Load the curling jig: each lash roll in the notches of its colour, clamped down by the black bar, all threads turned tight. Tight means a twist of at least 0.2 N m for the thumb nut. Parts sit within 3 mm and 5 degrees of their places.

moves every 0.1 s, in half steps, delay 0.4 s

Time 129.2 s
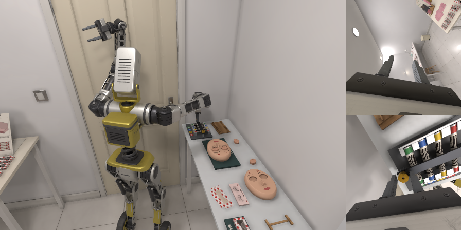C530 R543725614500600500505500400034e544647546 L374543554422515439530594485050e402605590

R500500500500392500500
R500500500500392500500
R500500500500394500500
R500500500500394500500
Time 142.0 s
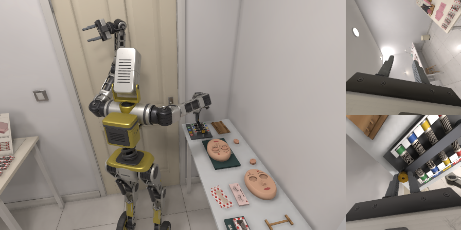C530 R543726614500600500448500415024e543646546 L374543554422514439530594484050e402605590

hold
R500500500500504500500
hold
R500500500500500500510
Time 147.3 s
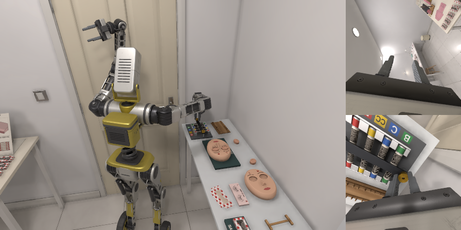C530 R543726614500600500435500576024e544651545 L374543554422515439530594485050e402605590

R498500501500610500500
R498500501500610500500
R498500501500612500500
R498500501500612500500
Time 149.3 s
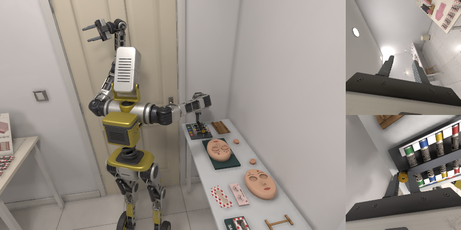C530 R543726614500600500487500401024e544648546 L374543554422515439530594484050e402605591

R500500500500558500500
R500500500500552500500
R500500500500544500500
R500500500500526500500
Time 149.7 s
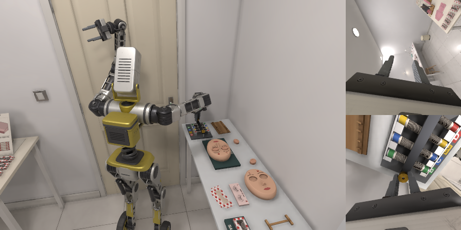C530 R543726614500600500423500436024e543646546 L374543554422515439530594485050e402605590

R500500500500512500500
hold
hold
R499500498500504500514
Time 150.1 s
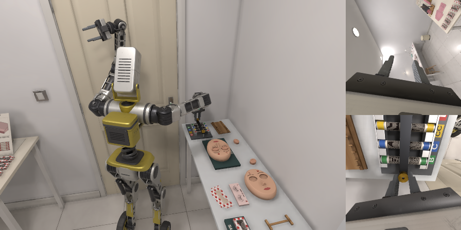C530 R543726614500600500408500462024e543646546 L374543554422515439530594485050e402605590

hold
hold
hold
R501498502
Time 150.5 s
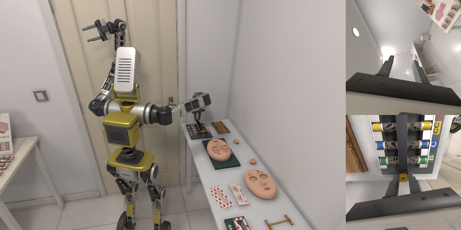C530 R543726614500600500406500466033e543646546 L374543554422515439530594485050e402605590

R501486502
R500466500
R500440500
R500420500e502458490
R500410500
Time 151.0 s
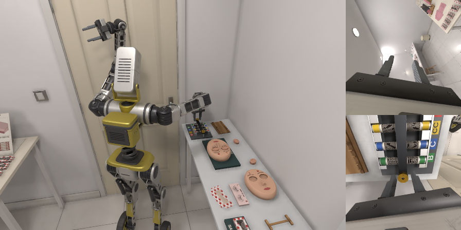C530 R543726614500600500406500467038e543646546 L374543554422515439530594485050e402605590

R499412498
R500430500
R500454500
R500478500
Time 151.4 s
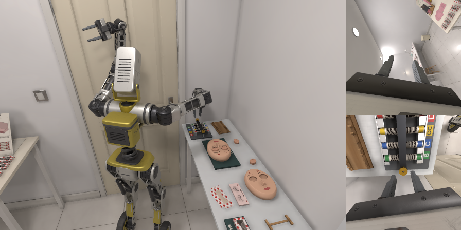C530 R543712614500600501406500467038e544638544 L374543554422515439530594485050e402605590

hold
hold
hold
hold
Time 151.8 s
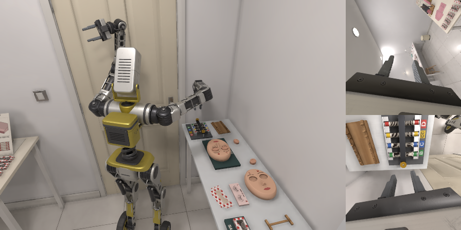C530 R543699614500600500406500467038e544634542 L374543553422515439530594485050e402605590

hold
hold
hold
hold
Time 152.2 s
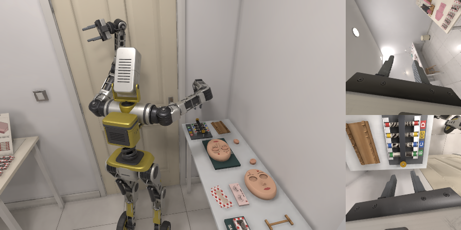C530 R543698614500600500406500467038e544633542 L374543554422515439530594485050e402605590

hold
hold
hold
hold
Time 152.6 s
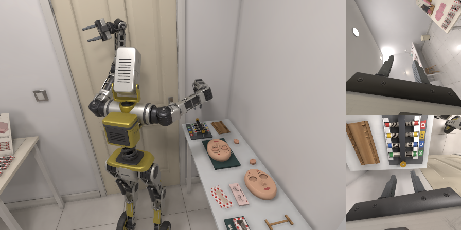C530 R543698614500600500406500467038e544633542 L374543554422515439530594485050e402605590

done
